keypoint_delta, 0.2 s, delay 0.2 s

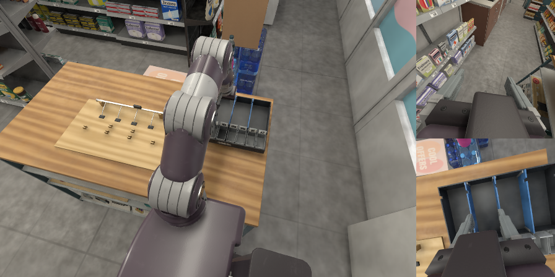R 80 726 664, 10 93 36, 97 -1 -25, 56. L -489 528 -365, -87 50 4, 5 0 100, 94. Base. Head -75 58. Camera 1711, 0 85 53, 100 0 0

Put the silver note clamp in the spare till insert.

R401502523500497506500497506 L500500500500500500500500500 B500500500
